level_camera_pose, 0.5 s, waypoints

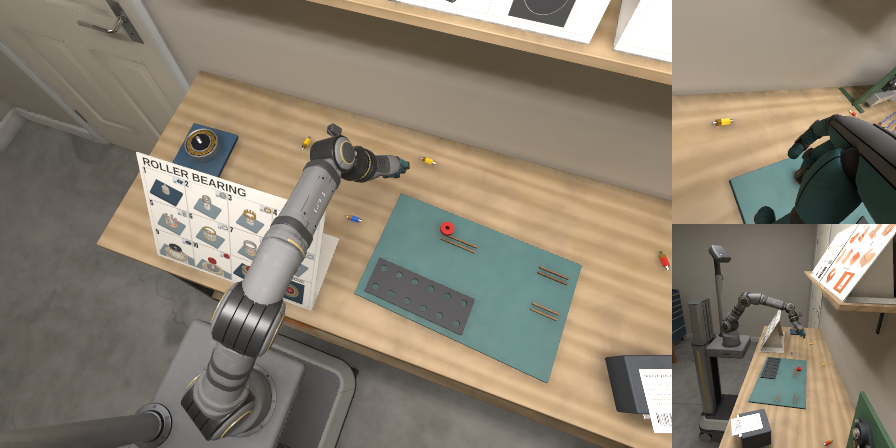R 60 819 434, -2 98 18, 99 0 12, 34, tips 13 8 92, 13 71 94, 5 36 62. Base. Camera 1871, -5 93 36, 100 5 0
R515705359498598518599500512034t500500500i500500500m500500500 B500500500

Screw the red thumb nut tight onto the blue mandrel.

Rm500500499 B499396500
